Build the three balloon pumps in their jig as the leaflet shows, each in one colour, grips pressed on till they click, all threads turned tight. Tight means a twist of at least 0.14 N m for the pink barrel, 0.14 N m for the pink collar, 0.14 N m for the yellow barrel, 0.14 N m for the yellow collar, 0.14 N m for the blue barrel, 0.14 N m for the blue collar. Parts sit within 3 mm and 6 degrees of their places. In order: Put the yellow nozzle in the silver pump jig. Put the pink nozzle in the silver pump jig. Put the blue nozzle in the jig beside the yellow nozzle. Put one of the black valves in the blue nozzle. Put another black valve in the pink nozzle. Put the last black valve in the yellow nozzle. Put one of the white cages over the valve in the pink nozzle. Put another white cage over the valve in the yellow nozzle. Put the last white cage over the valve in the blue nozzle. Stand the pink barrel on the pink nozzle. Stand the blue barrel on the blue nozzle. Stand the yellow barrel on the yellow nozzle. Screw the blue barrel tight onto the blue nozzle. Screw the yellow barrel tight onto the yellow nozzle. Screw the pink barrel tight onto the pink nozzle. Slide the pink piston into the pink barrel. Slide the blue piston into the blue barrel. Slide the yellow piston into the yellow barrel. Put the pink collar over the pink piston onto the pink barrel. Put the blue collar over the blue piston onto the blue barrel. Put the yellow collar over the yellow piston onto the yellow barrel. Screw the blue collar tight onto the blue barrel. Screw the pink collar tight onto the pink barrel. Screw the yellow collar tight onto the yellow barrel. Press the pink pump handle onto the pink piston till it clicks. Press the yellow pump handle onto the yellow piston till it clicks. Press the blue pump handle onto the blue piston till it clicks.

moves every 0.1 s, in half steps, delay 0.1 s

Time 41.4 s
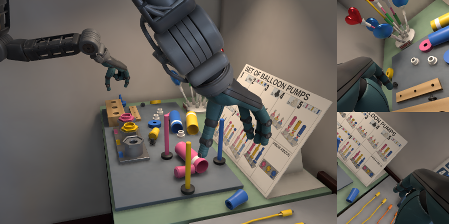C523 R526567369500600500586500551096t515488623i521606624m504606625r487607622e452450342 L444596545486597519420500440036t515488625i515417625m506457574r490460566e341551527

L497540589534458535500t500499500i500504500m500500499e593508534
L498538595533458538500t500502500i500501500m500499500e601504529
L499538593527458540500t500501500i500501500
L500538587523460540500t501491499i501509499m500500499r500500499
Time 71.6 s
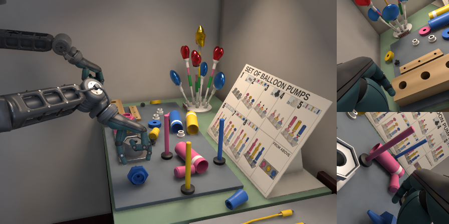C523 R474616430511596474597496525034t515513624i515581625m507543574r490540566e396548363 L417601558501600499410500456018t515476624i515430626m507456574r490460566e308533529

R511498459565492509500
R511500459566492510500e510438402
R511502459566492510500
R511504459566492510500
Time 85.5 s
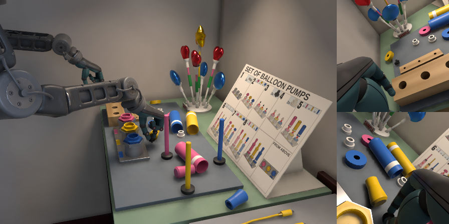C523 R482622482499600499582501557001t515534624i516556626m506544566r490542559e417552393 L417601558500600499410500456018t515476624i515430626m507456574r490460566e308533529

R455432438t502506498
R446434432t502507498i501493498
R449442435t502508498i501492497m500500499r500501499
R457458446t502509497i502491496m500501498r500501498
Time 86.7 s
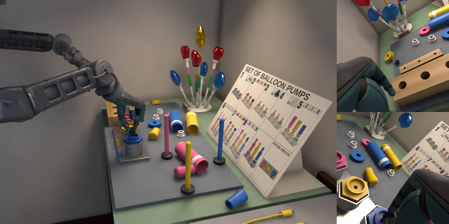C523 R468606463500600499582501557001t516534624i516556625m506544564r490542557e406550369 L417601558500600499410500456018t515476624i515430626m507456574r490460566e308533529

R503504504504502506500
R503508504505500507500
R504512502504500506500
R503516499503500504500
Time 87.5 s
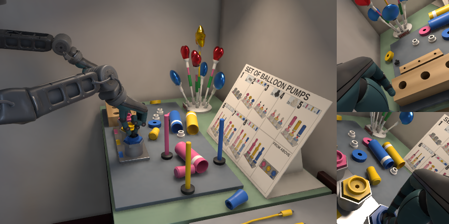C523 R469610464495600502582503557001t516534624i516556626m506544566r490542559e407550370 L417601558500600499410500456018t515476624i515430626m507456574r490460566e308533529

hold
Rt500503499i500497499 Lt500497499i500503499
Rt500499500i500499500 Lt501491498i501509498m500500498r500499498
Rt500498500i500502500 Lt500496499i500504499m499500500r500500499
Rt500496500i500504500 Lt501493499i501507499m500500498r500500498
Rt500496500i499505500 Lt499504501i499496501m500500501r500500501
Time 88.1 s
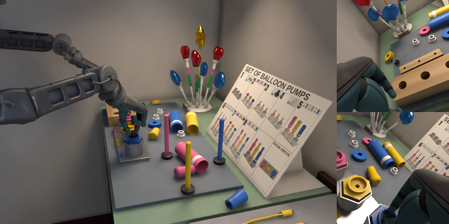C523 R469610464495600502582503557003t515532624i516557626m506544566r490542559e407550370 L417601558500600499410500456009t515470623i516436624m506456573r490460565e308533529

Rt500498500i499506500m500500502r500499501
Rt500501500m500499504r500499504
Rr500499505 Lt500502501
R501488498m500499504r500499505 L513504504504502502500
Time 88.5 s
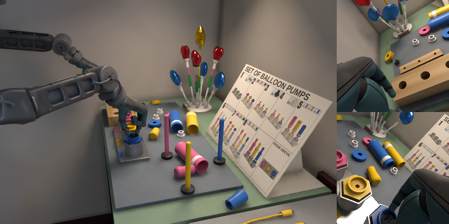C523 R469610464495600502582503557008t515530624i515563626m506544569r490541562e407550370 L417601558500600499410500456014t515474624i515433625m506456574r490460566e308533529

R502464496 L536512513507504503500
R516448477m500500502 L568518524511508505500
R536448444m500500502r500500501 L593526532514512507500
R555458414498502499500e529464432 L612532539519516507500
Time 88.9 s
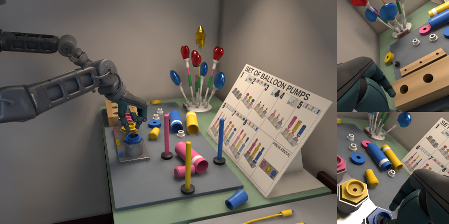C523 R470603461495600502582503557008t515531624i515564626m506543573r490540565e409548365 L425604562498600505408500460015t515474625i515433625m506456574r490460566e320541534

R565464398 L620536541521518508500
R568466393498502499500 L621534543522518506500
R568464393498502499500 L616532541522516506500
R567466390498502499500 L602530536520514505500
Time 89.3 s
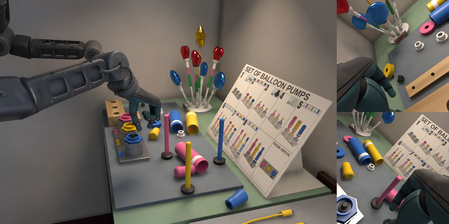C523 R482596443496600501583503556008t515531624i515564626m507543574r490540566e413541353 L446610570494598518405500469015t515474625i515433625m506456574r490460566e338547541

R569466391498502499500 L588526529516512503500
R567466390498502499500 L563526522513510502500
R568466393499502497500 L536532513
R567466390 L513530504504502500500
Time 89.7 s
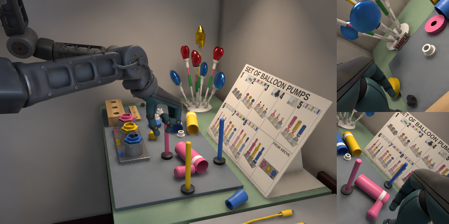C523 R496588421497600500584503554008t515531624i515564626m507543574r490540566e418528340 L464616578493595530403500478015t515474625i515433625m506456574r490460566e357549544

R567466390498502499500
R569464391498502499500 L500504500
R568466393498502499500
R564468396498502499500
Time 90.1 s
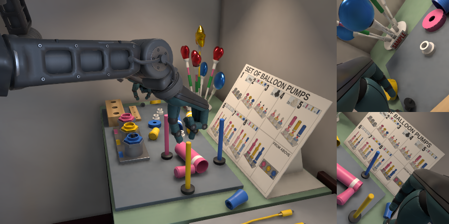C523 R509581399498600500585502553008t515531624i515564626m507543574r490540566e421515330 L466620579493594532402500478015t515474625i515433625m506456574r490460566e360550543

R562468401499502497500
R555472414499502497500 L500500500
R545476426498502499500
R535482441
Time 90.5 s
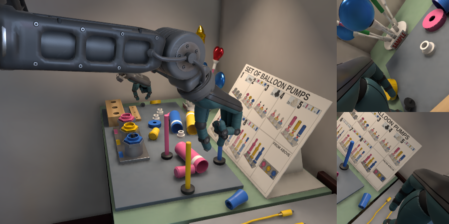C523 R522574379499600499585501552008t515531624i515564626m507543574r490540566e424506326 L466620579493595532402500478015t515474625i515433625m506456574r490460566e360550543

R529486454498502499500
R518492471
hold
R501500498
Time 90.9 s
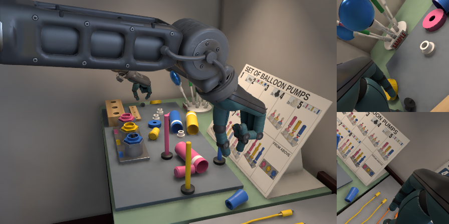C523 R528571369500600499586501551008t515531624i515564626m507543574r490540566e426505326 L466620579493595532402500478015t515474625i515433625m506456574r490460566e360550543

hold
R500500500
Lt500498499
L500504500498494499500t501493498i501504499r500500499
L502510501497490501500t500499500i500502500r500501500
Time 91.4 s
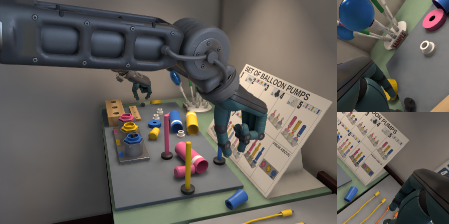C523 R528571369500600498586501551008t515531624i515564626m507543574r490540566e426505326 L466620579493595532403500477012t515471624i515434625m506456574r490460566e360550542

L502516501497486501500t500495499i500504499r500500499
L501522503498488499500t501490498i501509498m500500497r500500497
L499526502498492499500t501484496i502514496
L500528500t499506501i499496501m500500501r500500502
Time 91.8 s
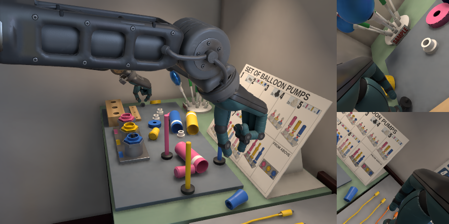C523 R528571369500600498586501551008t515531624i515564626m507543574r490540566e426505326 L466624579491595529405500470000t516461622i517444623m507456572r490460563e363551539

L502524501r500500503
L499522497t500513503i499490503
Lt500504501
Li500498501
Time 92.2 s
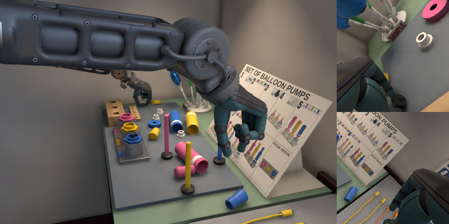C523 R528571369500600498586501551008t515531624i515564626m507543574r490540566e426505326 L466628579491595529405500469010t515472624i515436625m507456574r490460566e365551539

Lt500501500
L499504497500500500500
Li499497500
Li499496501
hold
L498502499i499496501
Li500495501
L500502500i499495501
hold
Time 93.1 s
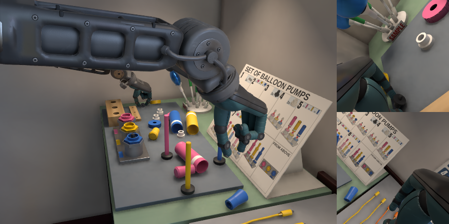C523 R528571369500600498586501551008t515531624i515564626m507543574r490540566e426505326 L466628579491595529405500469011t515472624i515436625m507456574r490460566e364551538

Li499495501
hold
Lt500495500i500502501
Li500504500
Li500505500
Lt500496500i501507500
Lt500496500
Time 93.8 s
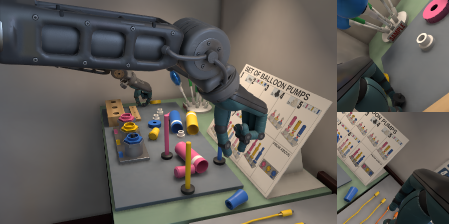C523 R528571369500600498586501551008t515531624i515564626m507543574r490540566e426505326 L466627579491595529405500469006t515468624i515438626m507456574r490460566e365551538

Lt500496500i501508499
Lt500496500i501509499
Lt500499500i501506499
Lt501495498i502509497m500500499r500500499
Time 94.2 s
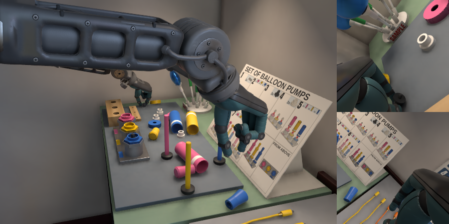C523 R528571369500600498586501551008t515531624i515564626m507543574r490540566e426505326 L467627579491595529405501469000t515465625i516442627m507456574r490460566e365551538

Lt501490496i502513495m500500497r500500497
Lt501488496i502514495
Lm500500497r500500497
Lm500500497r500500497
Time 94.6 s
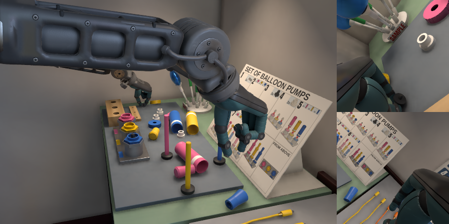C523 R528571369500600498586501551008t515531624i515564626m507543574r490540566e426505326 L467627579491595529405500469000t515464624i516444626m507456571r490460563e365551538

Lt502489496m500500497
Lm500500497r500500497
hold
L496492498m500500497r500499497
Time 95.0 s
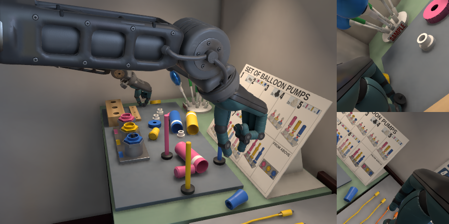C523 R528571369500600498586501551008t515531624i515564626m507543574r490540566e426505326 L466627579491595529405500469000t515464624i516444626m507456568r490460560e365551538

L495474496
L490458484510500503500m500500497r500499498
L477454460525502508500
L462460432542502514500
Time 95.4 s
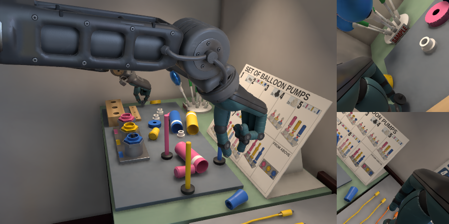C523 R528571369500600498586501551008t515531624i515564626m507543574r490540566e426505326 L465623578490594531405500469000t515464624i516444626m507456565r490459557e362551538

L451466414554502517500m500499498r500499499e461510448
L445468407562502519500e467504466
L444470406566504521500e479500488
L444472406565504518500e489502481
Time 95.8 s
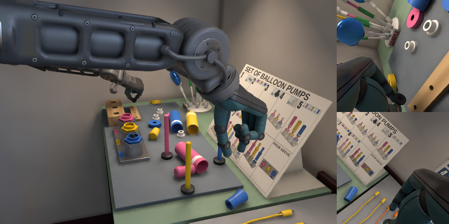C523 R528571369500600498586501551008t515531624i515564626m507543574r490540566e426505326 L455614561481573565404500472000t515464624i516444626m507455562r490458556e353553528

L448474410561504516500e502504483
L453478419553502515500e511504487
L459484433547502514500e521502497
L471500455535502510500e525502499
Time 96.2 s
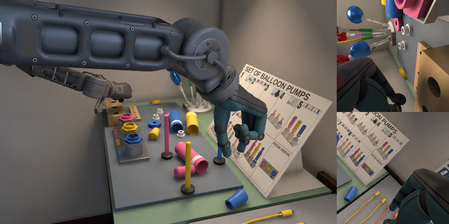C523 R528571368500600498586501551008t515531624i515564626m507543574r490540566e426505326 L445609546477544587403500474000t515464624i516444626m507455562r490457556e353554526

L485522477520500505500e523502493
L495528493
L498516499
L500506500499500502500
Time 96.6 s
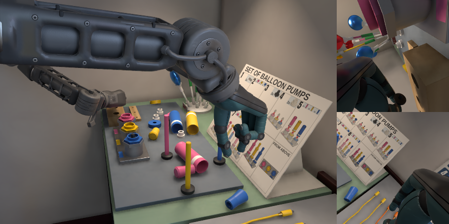C523 R528571369500600498586501551008t515531624i515564626m507543574r490540566e426505326 L441610541476528593403501475000t515464624i516444626m507455562r490457556e358554525

hold
L500500500
hold
L500504500504504502500
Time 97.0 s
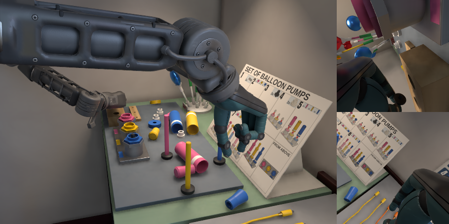C523 R528571369500600498586501551008t515531624i515564626m507543574r490540566e426505326 L441611541476528593403500475000t515464624i516444626m507455562r490457556e358554525

L501508498505506504500
L501514498504508506500
L499516497502506505500
L498518499
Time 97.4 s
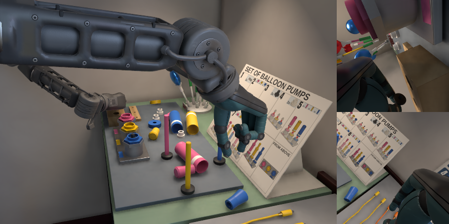C523 R528571369500600498586501551008t515531624i515564626m507543574r490540566e426505326 L441613540479525595402497479000t515464624i516444626m507455562r490457556e358554525

L500514500
L502510501
hold
L500500500
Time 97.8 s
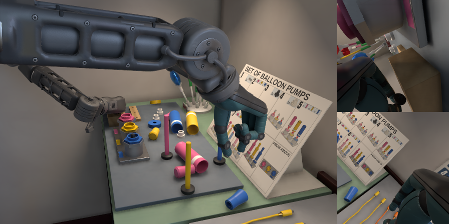C523 R528571369500600498586501551008t515531624i515564626m507543574r490540566e426505326 L441615540479524595402497479000t515464624i516444626m507455562r490457556e359554525

hold
hold
L500500500502500501500t501494498i501506498
Lt500499500i500501500
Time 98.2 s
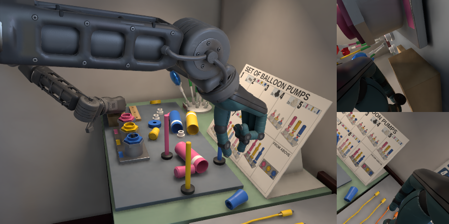C523 R528571369500600498586501551008t515531624i515564626m507543574r490540566e426505326 L441615540479524595402497479000t515464624i516444626m507455562r490457556e359554525

Lt500502500i500498500
Lt500504500i500496500
Lt500506500i499492499m500500502r500501502
Li499493499m500503504r500501505
